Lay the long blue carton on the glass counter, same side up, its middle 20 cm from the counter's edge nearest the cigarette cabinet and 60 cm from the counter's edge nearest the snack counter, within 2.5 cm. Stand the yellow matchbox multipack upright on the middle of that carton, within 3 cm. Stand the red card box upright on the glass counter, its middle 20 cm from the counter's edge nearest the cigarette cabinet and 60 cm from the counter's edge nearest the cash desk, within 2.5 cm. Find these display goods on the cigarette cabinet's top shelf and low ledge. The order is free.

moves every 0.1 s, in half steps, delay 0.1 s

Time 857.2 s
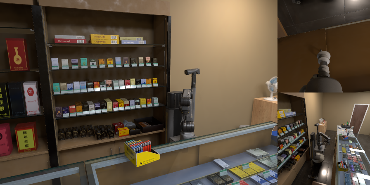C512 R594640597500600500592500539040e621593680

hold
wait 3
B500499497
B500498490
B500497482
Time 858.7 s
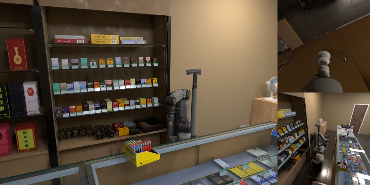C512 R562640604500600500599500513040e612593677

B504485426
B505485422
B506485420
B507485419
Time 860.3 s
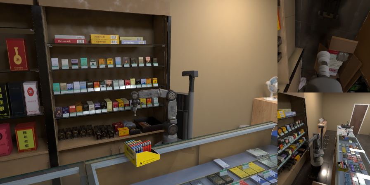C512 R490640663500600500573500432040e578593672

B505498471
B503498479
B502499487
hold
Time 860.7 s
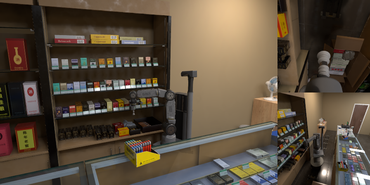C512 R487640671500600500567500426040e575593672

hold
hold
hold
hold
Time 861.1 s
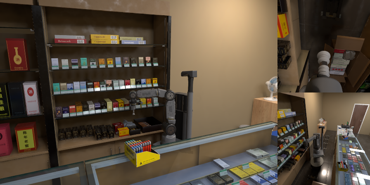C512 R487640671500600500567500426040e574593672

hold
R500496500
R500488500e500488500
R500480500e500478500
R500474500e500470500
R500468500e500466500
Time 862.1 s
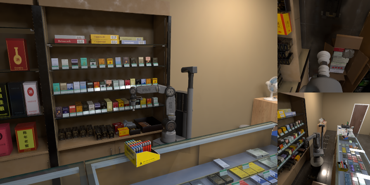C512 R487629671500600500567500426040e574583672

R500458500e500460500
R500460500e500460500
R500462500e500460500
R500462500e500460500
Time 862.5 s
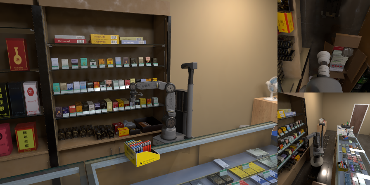C512 R487619671500600500567500426040e574574672

R500458500e500460500
R500460500e500460500
R500462500e500460500
R500460500e500460500
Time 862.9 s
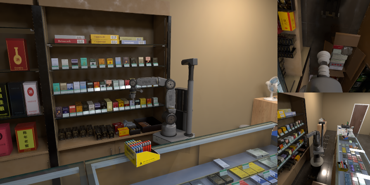C512 R487610671500600500567500426040e574565672

R500460500e500460500
R500462500e500460500
R500462500e500460500
R500458500e500460500
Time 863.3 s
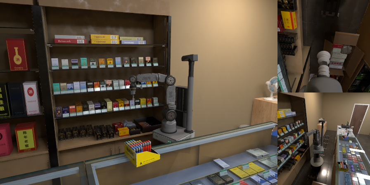C512 R487602671500600500567500426040e574556672

R500460500e500460500
R500462500e500460500
R500460500e500460500
R500460500e500460500
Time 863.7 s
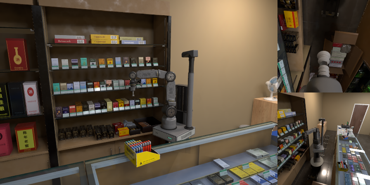C512 R487593671500600500567500426040e574547672

R500460500e500460500
R500460500e500460500
R500460500e500460500
R500462500e500460500
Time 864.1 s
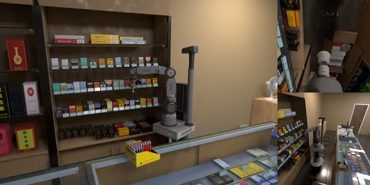C512 R487584671500600500567500426040e574538672

R500460500e500460500
R500460500e500460500
R500460500e500460500
R500462500e500460500
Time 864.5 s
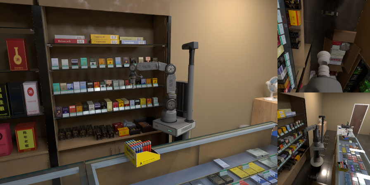C512 R487575671500600500567500426040e574529672

R500462500e500460500
R500462500e500460500
R500466500e500460500
R500474500e500462500
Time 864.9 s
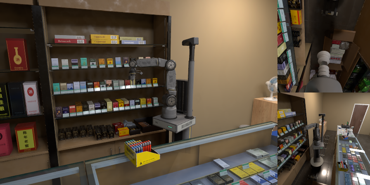C512 R487566671500600500567500426040e574521672

R500482500e500474500
R500490500e500488500
hold
hold
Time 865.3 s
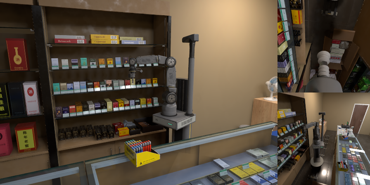C512 R487562671500600500567500426040e574515672

R503480508507498503500
R507458514517496507500
R510442517524494510500
R508432521528492512500
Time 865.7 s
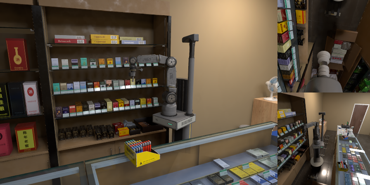C512 R488558672497600506568506427040e576515672

R508422523529490513500
R509414524531490513500
R510408522533492514500
R508406521533492514500
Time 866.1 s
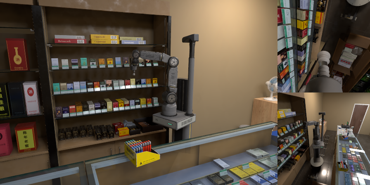C512 R490541677487595527571528436040e581515673

R508404521531492513500
R509402524531492513500
R511402526533494514500
R509404530533496514500
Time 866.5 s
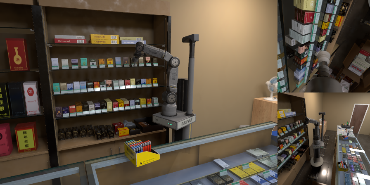C512 R492520682475584547571550450040e582515673

R508406536533498514500
R511406541533500514500
R514408548533500514500
R515412552533502514500
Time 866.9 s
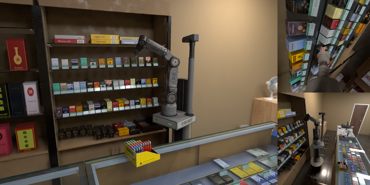C512 R494499690465567566565568465040e582515672

R515416556533504514500
R517418557533504514500
R521418557532506516500
R523418558532506516500
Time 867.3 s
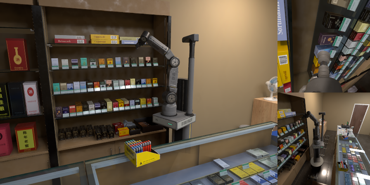C512 R498480702461545580557580482040e582515672

R518422564530506515500
R511432572527504514500
R493454582520502509500
R480476587513502506500
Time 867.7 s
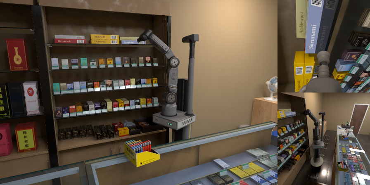C512 R502463716461522589547588499040e581515673

R474494580
R475502570
R481504555
R485504541
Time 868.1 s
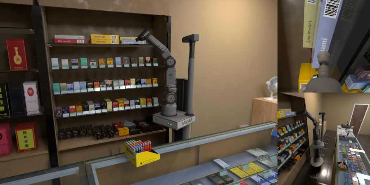C512 R497460734461516591545589503040e575515673

R491502520
R498500506
hold
hold
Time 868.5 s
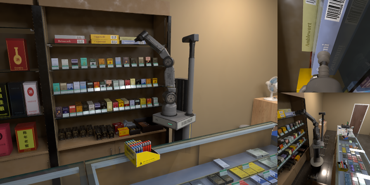C512 R495460739461516591545589503040e572515673

R491504516500502500460
R485508530
R482510538500502500500
R484508537500502500500
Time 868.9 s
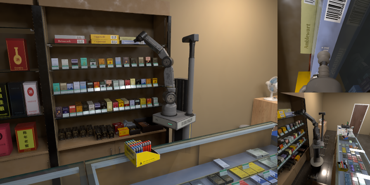C512 R492462744462516591545589503040e569515673

R486504533
R486502527
R491500520
R494500515
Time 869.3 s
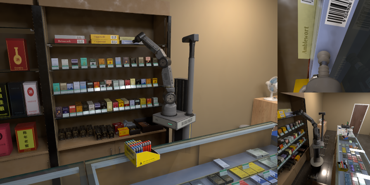C512 R489463750463516591545589502000e563516674

R498500510
R498502504
hold
hold
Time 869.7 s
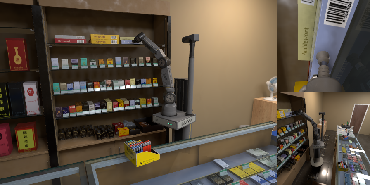C512 R489463752463516591545589503000e561516675

E501500
E509502
E525506
E545511
E568516
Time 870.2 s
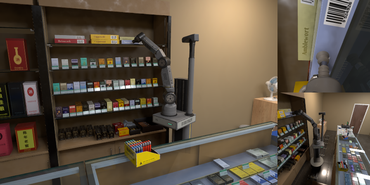C512 R489463752463516591545589503000e561516675

E590521
E611526
E630530
E646534
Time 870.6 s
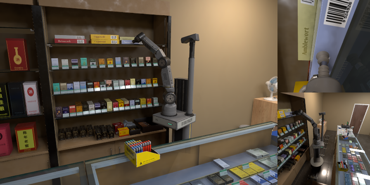C512 R489463752463516591545589503000e561516675

E660537
E671540
E679541
E683542
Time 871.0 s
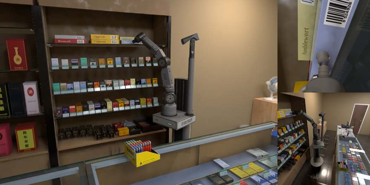C512 R489463752463516591545589503000e561516675

E684542
E681542
E676541
E667539
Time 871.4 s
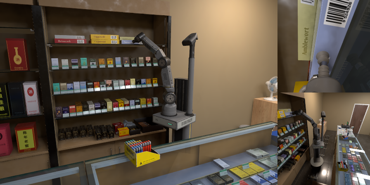C512 R489463752463516591545589503000e561516675

E654536
E639532
E622528
E602524
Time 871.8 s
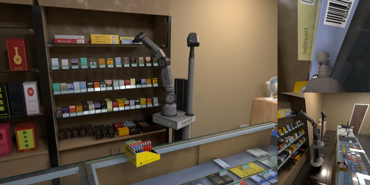C512 R489463752463516591545589503000e561516675

E581519
E557513
E534508
hold
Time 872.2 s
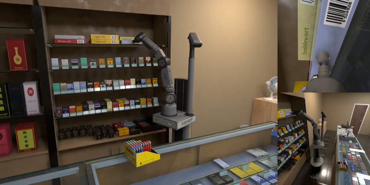C512 R489463752463516591545589503000e561516675

hold
hold
hold
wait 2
R501490498507500504500
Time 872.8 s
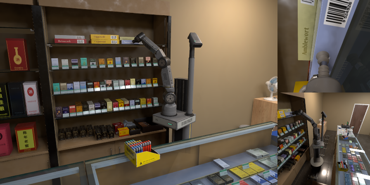C512 R489463752463516591545589503000e561516675

R501480496517502507500
R508470488526502510500
R512466472530500511500
R523474442521498508500
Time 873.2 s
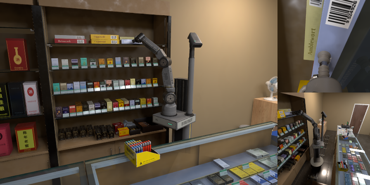C512 R489459751463504593541591512000e565515674

R534488412509498505500
R540494397
R542496398
R540498399
